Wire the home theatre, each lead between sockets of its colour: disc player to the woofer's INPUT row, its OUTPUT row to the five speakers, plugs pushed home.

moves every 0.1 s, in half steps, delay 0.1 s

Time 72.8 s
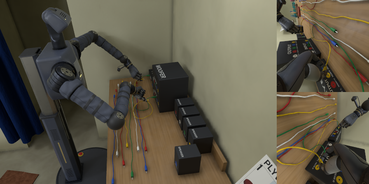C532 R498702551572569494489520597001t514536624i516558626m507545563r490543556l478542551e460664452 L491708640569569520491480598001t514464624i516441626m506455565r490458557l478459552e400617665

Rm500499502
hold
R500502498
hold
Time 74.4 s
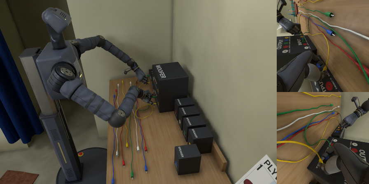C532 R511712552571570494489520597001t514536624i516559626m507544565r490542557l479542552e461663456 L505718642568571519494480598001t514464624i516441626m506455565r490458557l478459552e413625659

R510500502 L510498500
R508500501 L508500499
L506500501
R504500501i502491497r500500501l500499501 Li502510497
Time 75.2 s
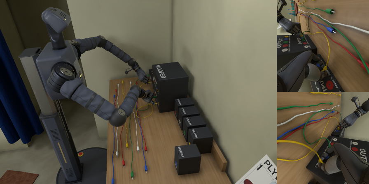C532 R513712553571570494489520597001t515536624i516558626m507544564r490543557l478541552e462663457 L507718642568571518494481598000t515464625i516441626m506455564r490457557l478459552e415626658

R504500499500500502500t504536481i507465480 L508498501502498502500t505463481i508537479
R506500499t505536481m500501499 Lt505463480
R506500499i507465480r500500499l500501499 L508498499m500500499
R508500499500498500500 L510498502
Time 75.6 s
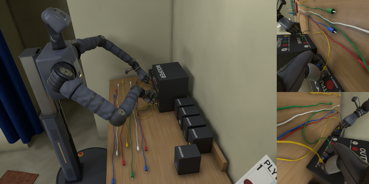C532 R513712552571570494488520597000t515537624i516558625m507545564r490543557l479541552e462662457 L507718642567571519493480598000t515462624i516442626m506455564r490457557l478458551e416625658

R512500498t505535482r500501499 L514498502500502500500r500499499
R519502497500496500500 L524500504500506500500
R527502494500492500500 L533500507500508498500
R533504493500490500500 L535500510500508500500
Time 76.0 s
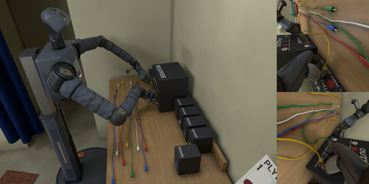C532 R515711552571571496486520597000t515537624i516558625m507545563r490543556l478542551e463661457 L509718642568572517496480598000t515462624i516442626m506455563r490457556l478458551e418626657

R535502493500492498500 L537496510500508498500
R535504495 L535498510
hold
hold
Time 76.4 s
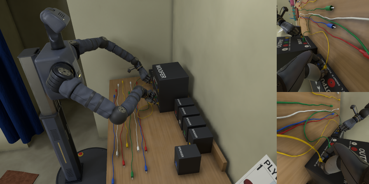C532 R516711552571571500480519596000t517537624i516557625m507545563r490543556l478542551e465659456 L511717642568572513502481598000t517460623i516440626m506455563r490457556l478458551e421628655

R525506494 L527500506
R521506495 L527500508
hold
hold
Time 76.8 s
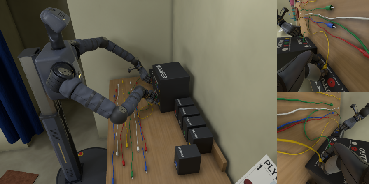C532 R517711552571570500481519596000t516537624i516557625m507545563r490543556l478542551e465658456 L511717642568572513502481598000t518460623i516440626m506455563r490457556l478458551e421628655

R516504499 L525500506
hold
hold
R508506499500500498500 L514500504
R506506499499500496500 L504500503
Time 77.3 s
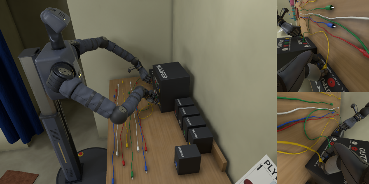C532 R518711552571570500481520596000t516537624i516558625m507545563r490543556l478542551e465658456 L511717642568572513502481598000t518460623i516440626m506455563r490457556l478458551e421627655

R510506498487498494500 L504502501
R516502499475496494500
R520502499468496495500 L508502501
R522502499470498495500
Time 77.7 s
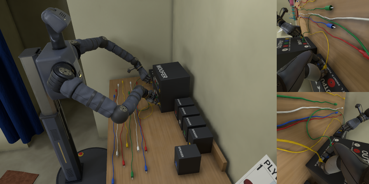C532 R518712552573568495480528594000t516537624i516558625m507545563r490543556l478542551e466657458 L511717642569571514501480598000t517460623i516440626m506455563r490457556l478458551e420627656

R523502497492500497500
R523502493516500500500
R522500489530502503500
R520500489530502503500
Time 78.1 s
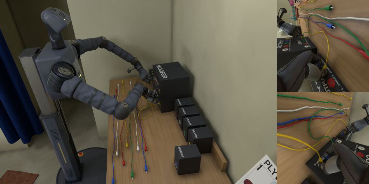C532 R518712552574567493478534592000t518537624i516557625m507545563r490543556l478542551e467656460 L511718642569571514501480598000t517460623i516440626m506455563r490457556l478458551e420627656

R520502491518502501500
hold
hold
R510502498 L504500501t504466481i508539478
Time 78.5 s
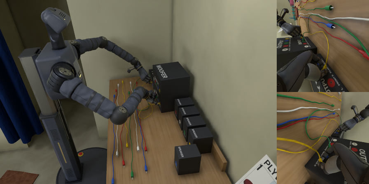C532 R518711552572569502478520595000t518537624i516558625m507545563r490543556l478542551e465658455 L511718642569571514501480598000t517460623i516440626m506455563r490457556l478458551e420627656

R502500498 L502500500
R498500500
R496500499t502528487i505472486 L500500500t503473488i506531486
Rt501510497i502490497 Lt501491497i502511497
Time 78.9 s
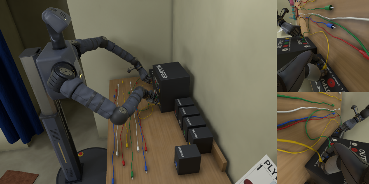C532 R518711552573569502479520596000t517537624i516558625m507545563r490543556l478542551e465659455 L511718642569571514501480598000t517460623i516440626m506455563r490457556l478458551e419627656

Rt501499500i500501500 Lt500501500i500499500
Rt501498500i499502500 Lt500502500i500498500
Rt501497499i499503499 Lt500503499i499497499
Rt500497499i499503499 Lt500503499i499497499
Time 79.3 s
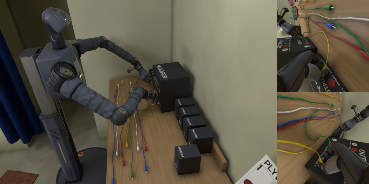C532 R518711552573568502479520596003t517535624i516560626m507545563r490543556l478542551e464659455 L511717642569571514500480598001t517462624i516438627m506455563r490457556l478458551e419627656

Rt499493500i499506500m500498503r500498503l500498504 Lt499508500i499495499m500500502r500502503l501502502
Rt498495500i499504500m500499503r500499503l500499503 Li500497500m500501507r500501503l500501503
Ri500502500m499499507r500498506l501498506 Li500499500m500501505r500502506l501502506
Rt499499500r500499503l501499504 Lt499502501i500501500m500502505r500501503
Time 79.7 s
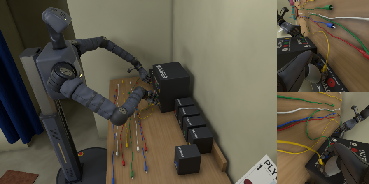C532 R517711552573568502479520596010t516529624i515565625m507544566r490542558l478540553e464659455 L511718642569571514500480598010t516469624i515433626m506456566r490458558l478460553e419627656

R500498500m500500503l500500503 L498498500i500502500m500501504r500500502l500500503
R494488499m500500502r500500502l500500502 L494486499r500500502l500500502
R488474498m500499503 L490478498
R486468498 L490482498m500499502r500500502
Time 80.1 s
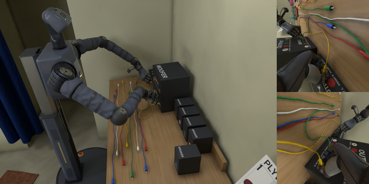C532 R517711552573569502479520596012t516528624i515566625m506543570r490541562l478540557e464659454 L510717642569571514500480598011t515471624i515434626m506458572r490459562l478460558e418626657

R486472498m500500502r500500502l500500501 Lr500500502l501500501
R492484499 Lm500499502
Rm500501501
Rm500501501r500499501 Lr500501501
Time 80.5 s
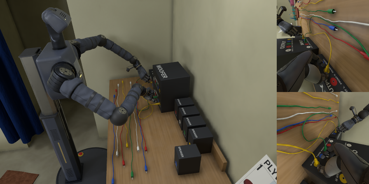C532 R514705551573568502479520596011t516528624i515566625m506543573r490541565l478539559e465658453 L509714642569571514500480598011t515471625i515434626m507457573r490459565l479461559e417624658

R500498500
hold
hold
hold
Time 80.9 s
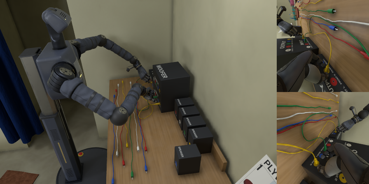C532 R514705551573568502479520596012t516528624i515566625m506543574r490540566l478539559e465657452 L509714642569571514500480598011t515471625i515434626m507456574r490460566l479461559e417624658

R498498500
L498498500
hold
R500500500
hold
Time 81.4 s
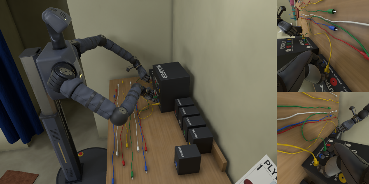C532 R514705551573568502479520596012t516528624i515566625m506543574r490540566l478539559e465657452 L509714642569571514500480598011t515471625i515434626m507456574r490460566l479461559e417624658

R500506502502502500500
R498516502502506502500
R498526500500508502500
R498528500500508502500
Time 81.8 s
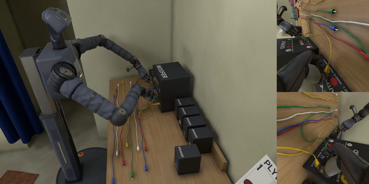C532 R514707552572569500481520596012t516528624i515566625m506543574r490540566l478539559e464659453 L509714642569571514500480598011t515471625i515434626m507456574r490460566l479461559e417624658

R498524500500508500500
R500518500
R500512500
hold
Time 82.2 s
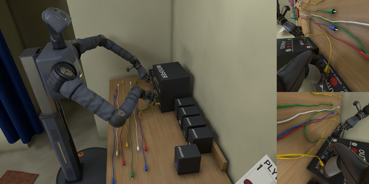C532 R514712551572569497485520597012t516528624i515566625m506543574r490540566l478539559e462662455 L509714642569571514500480598011t515471625i515434626m507456574r490460566l479461559e417624658

hold
Rt499503500i500497500
Ri500496500
Rt500503500i500496500
Rt500503500i500495500
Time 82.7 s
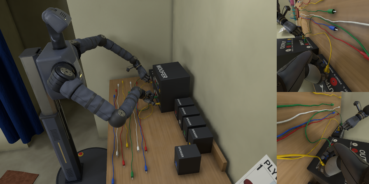C532 R514712552572569497485520597008t515530624i515563625m506543574r490540566l478539559e462662455 L509714642569571514500480598011t515471625i515434626m507456574r490460566l479461559e417624658

Ri500495500
Rt500503500i501495500
Rt500503500i501495500
Rt500503500i501495500
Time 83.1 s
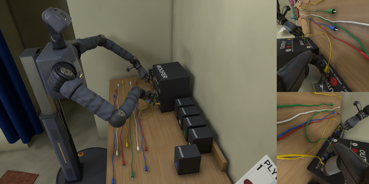C532 R514712552572569497485520597002t515533624i516557625m506543574r490540566l478539559e462662455 L509714642569571514500480598011t515471625i515434626m507456574r490460566l479461559e417624658

Rt500503500i500495500
Rt500503501i499500500
Rt500499500i500497499
Rt501511496i502486494m500500499r500500499l501500499
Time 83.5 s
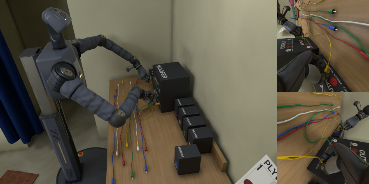C532 R514712552572569497485520597000t515535625i516555626m506543574r490540566l478539559e462662455 L509714642569571514500480598011t515471625i515434626m507456574r490460566l479461559e417624658

Rt503523490i505475488m500500497r500500497l501500497
Rt504531485i507468482
Rm500500497r500500497
R506500499500498500500i506470483m500500497r500500497l500500498
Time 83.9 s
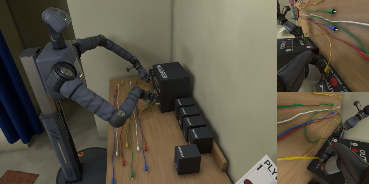C532 R514712552572569497485520597000t515537624i517551625m506544571r490540563l479539557e462662455 L509714642569571514500480598011t515471625i515434626m507456574r490460566l479461559e417624658

R513500496m500500497l500500498
R525500494500496500500i506469483m500500497r500500497l500501498
R535500493500494500500
R543498495m500500497r500501497l500501498
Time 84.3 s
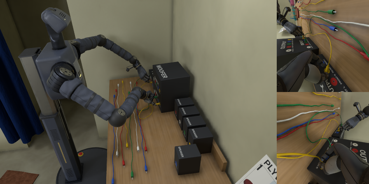C532 R514713551571570499482519596000t516537623i517552625m506544568r491540560l479540554e463661455 L508714642569571514500480598011t515471625i515434626m507456574r490460566l479461559e417624658

R547498495500498498500
R529500494499504496500i506467482m500500497l500501498
R517500497499510496500t502529487i505468482r499501499e499504504
R514500498t501520492i504477489m500500501r499500501l500500501
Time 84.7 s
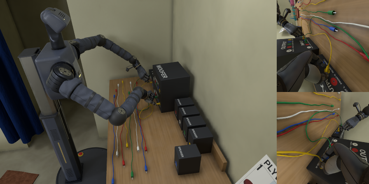C532 R515712552571570499482520596000t517538623i517553626m506544565r491541557l478541552e464660455 L508714642569571514500480598011t515471625i515434626m507456574r490460566l479461559e417624658

Rt499504499i500497497m500500506r500499506
Rt499492501i498512500m500498508r500499505l500499505
Rt499490501i499513500m500499507l500499503
R514498498500502498500t498489501i498513500m500501505r500500502
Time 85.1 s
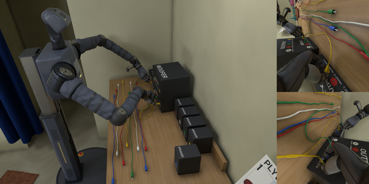C532 R516712551571570498484520597000t516535624i516557625m507542571r490540562l478540555e464660455 L508714642569571514500480598011t515471625i515434626m507456574r490460566l479461559e417624658

Ri499509499m500501502r500500502l500500502
R500500500t500499500i500502500r500500502
R496500499i500499500r500500502
R488498500i500497501r500500502l500500501
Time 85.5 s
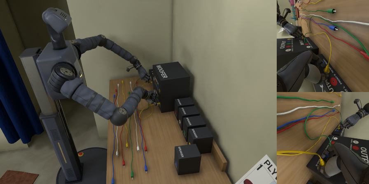C532 R518712551572570497485520597013t515527624i515568625m507543574r490540564l478540558e464660455 L509714642569571514500480598011t515471625i515434626m507456574r490460566l479461559e417624658

R480494501i500498500
R486486502l501499502
R494478501
R498472500
